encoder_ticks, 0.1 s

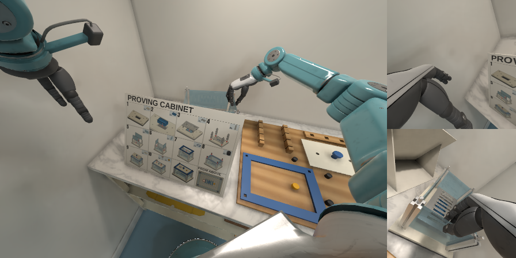R joints 90 61 -76 65 115 -71 -55, 571 -407 151, -1 4 -100, 59 80 3, 3, tips 15 37 125, 25 54 126, 6 57 126. L joints 145 26 -112 107 94 -89 104, 493 136 322, 0 0 -100, -86 -52 0, 96, tips 15 12 123, 21 -106 124, 4 -106 125. Torso joints 270. Base. Head -22 46. Camera 158 -30 506, 65 -26 -72, -37 -93 0
3071,2747,1185,2787,3359,1238,1427,3,15,37,125,25,54,126,6,57,126,3703,2340,769,3270,3114,1037,3236,96,15,12,123,21,-106,124,4,-106,125,270,0,0,2048,1800,2568

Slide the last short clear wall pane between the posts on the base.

3101,2749,1194,2798,3346,1212,1460,11,15,32,125,25,60,126,6,62,126,3691,2338,766,3258,3100,1049,3222,96,15,12,123,21,-106,124,4,-106,125,270,0,0,2048,1800,2568
